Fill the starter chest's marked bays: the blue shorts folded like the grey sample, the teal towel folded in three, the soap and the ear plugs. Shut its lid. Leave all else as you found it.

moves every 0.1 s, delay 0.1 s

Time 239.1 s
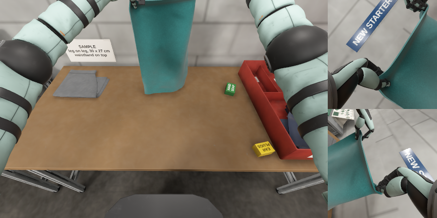C551 R533536416500585553435460564000t511542602i517538603m503546607e566536313 L477545415500585553483552417000t514469605i519456606m503463605e435542312 E500549

hold
hold
R501504494 L500504495
R501509491 L500509492
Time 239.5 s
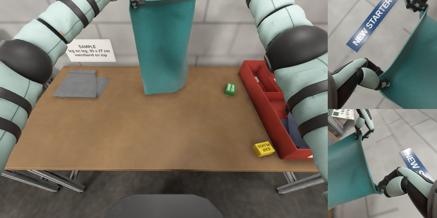C551 R533537415500585553435460564000t511542602i517538603m503546607e567538313 L477545414500585553483552417000t514469605i519456606m503463605e434543312 E500549

R501511487 L500512488
R501511482499500500500 L500513483499500500500
R501511476498500500500 L500512477498500500500
R501510473497500500500 L499511474497500500500
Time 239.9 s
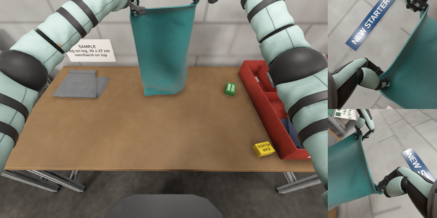C551 R533543408500586552435461565000t511542602i517538603m503546607e575549313 L477551408500585552483552416000t514469605i519456606m503463605e427548311 E500549

R501511473497500500500 L500513474496500500500e484508495
R500513475496500500500 L500514475496499500500
R501514477496499500500 L499515477496499500500
R501515478496499500500 L500516478496500499500
